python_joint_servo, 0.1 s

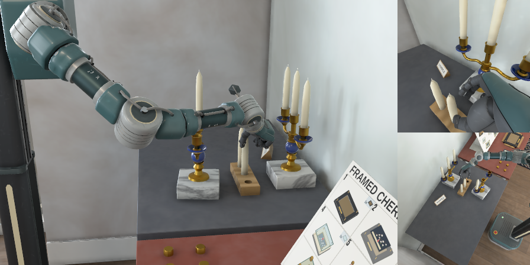R joints 48 27 -52 67 83 -50 4, 635 -21 149, -24 53 -82, 92 39 -2, 39, tips 14 19 124, 24 73 126, 6 74 125, -10 40 66, -21 39 60. Torso joints 827. Base. Camera 341 -1331 671, 9 93 -34, 99 -10 -1
arm.servo_j([0.830, 0.475, -0.900, 1.170, 1.447, -0.867, 0.074])
arm.gripper.move(0.039)
arm.move_thumb(0.014, 0.019, 0.124)
arm.move_index(0.024, 0.073, 0.126)
arm.move_middle(0.006, 0.074, 0.125)
arm.move_ring(-0.010, 0.040, 0.066)
arm.move_little(-0.021, 0.039, 0.060)
torso.move(0.827)
base.move(0.000, 0.000, 0.000)

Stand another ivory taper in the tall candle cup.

arm.servo_j([0.805, 0.435, -0.908, 1.133, 1.429, -0.828, 0.054])
arm.move_thumb(0.014, 0.020, 0.124)
arm.move_index(0.024, 0.074, 0.126)
arm.move_middle(0.006, 0.073, 0.125)
